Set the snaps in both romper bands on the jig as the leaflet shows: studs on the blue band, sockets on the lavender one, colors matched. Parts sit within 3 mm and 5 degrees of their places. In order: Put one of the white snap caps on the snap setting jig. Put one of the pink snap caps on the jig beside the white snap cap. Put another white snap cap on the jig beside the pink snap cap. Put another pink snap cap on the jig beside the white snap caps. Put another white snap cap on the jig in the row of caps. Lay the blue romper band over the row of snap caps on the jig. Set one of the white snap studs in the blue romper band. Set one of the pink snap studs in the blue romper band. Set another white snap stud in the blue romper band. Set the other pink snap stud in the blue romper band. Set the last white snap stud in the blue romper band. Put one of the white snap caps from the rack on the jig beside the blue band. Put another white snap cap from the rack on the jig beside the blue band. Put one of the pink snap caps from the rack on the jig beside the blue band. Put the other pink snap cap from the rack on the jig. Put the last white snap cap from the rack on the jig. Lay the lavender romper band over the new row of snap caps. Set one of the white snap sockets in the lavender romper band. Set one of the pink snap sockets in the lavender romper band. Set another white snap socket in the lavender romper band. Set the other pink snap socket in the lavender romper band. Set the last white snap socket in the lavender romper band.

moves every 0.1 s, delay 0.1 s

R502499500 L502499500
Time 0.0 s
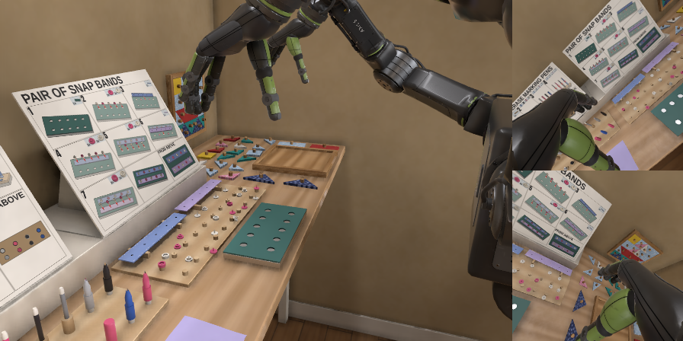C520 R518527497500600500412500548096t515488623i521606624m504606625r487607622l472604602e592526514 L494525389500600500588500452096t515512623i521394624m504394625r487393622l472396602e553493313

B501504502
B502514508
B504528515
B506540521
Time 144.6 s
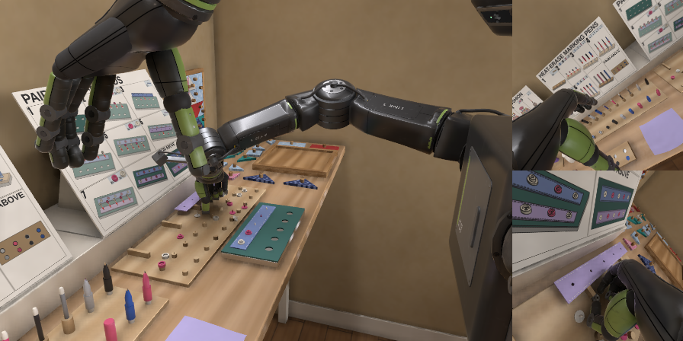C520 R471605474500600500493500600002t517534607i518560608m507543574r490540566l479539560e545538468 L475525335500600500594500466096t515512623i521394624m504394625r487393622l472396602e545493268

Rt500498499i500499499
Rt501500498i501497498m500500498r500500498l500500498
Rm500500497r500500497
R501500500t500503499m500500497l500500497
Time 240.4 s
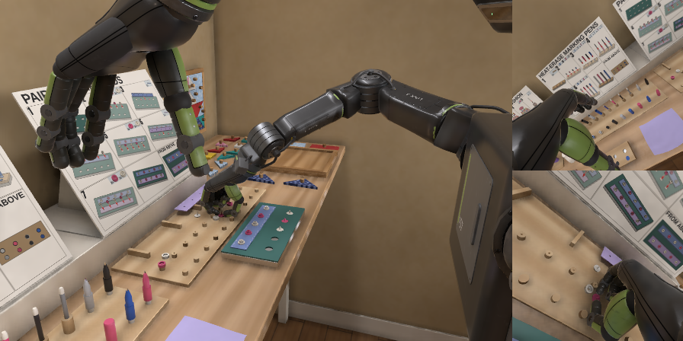C520 R481605465500600500406500533002t518534606i519558607m506543572r490540564l479539557e570535490 L475525335500600500594500466096t515512623i521394624m504394625r487393622l472396602e545493268

R501501500m500500497r500500497l500501498
Rm500500497l500501498
Rm500500497r500501498l500501498
hold
hold
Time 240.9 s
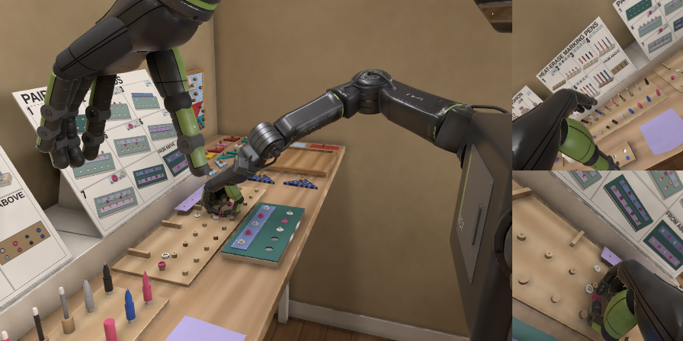C520 R481605465499600500406499533002t517534606i518558608m506543567r490541560l479541554e570535490 L475525335500600500594500466096t515512623i521394624m504394625r487393622l472396602e545493268

hold
R501500500
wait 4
R501496500
R501493500
R501490500
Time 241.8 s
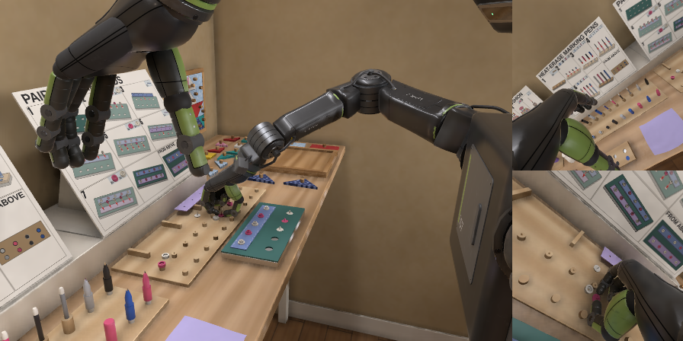C520 R481605465500600500406500533002t517534606i518558608m506543567r490541560l479541554e570535490 L475525335500600500594500466096t515512623i521394624m504394625r487393622l472396602e545493268

R502490500m500501499r500501499
R505488497500502500500
R508487494500506500500
R513490488500510500500
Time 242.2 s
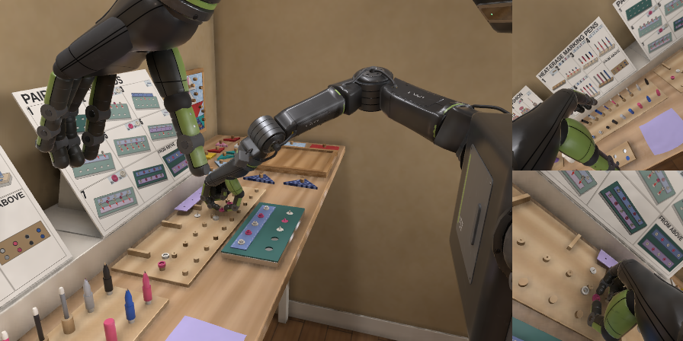C520 R482601465500600500406500534003t517534606i518558608m506544566r490542559l479541553e571533490 L475525335500600500594500466096t515512623i521394624m504394625r487393622l472396602e545493268

R519495481500513500500
R522497477500515500500
R524498477500516500500
R524499479500515500500
